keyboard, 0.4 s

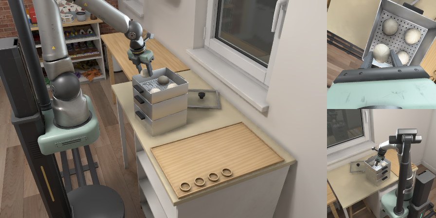R -89 564 1171, 17 95 24, 83 -1 -55, 49. Base. Camera 837, 0 55 84, 100 1 0

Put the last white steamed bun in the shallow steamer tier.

> f2 w2 x1
